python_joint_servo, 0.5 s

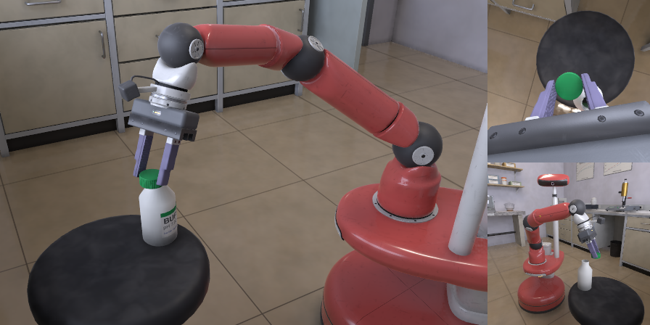R joints -12 52 76 54 -48 76 -9, 542 487 733, 12 41 -90, 96 -27 0, 41. Torso joints 184. Camera 209 1160 1167, 21 -85 -48, -97 -25 2
arm.servo_j([-0.212, 0.913, 1.323, 0.950, -0.840, 1.322, -0.149])
arm.gripper.move(0.041)
torso.move(0.184)

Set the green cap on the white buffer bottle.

arm.servo_j([-0.291, 1.008, 1.375, 0.655, -0.793, 1.608, -0.742])
arm.gripper.move(0.031)
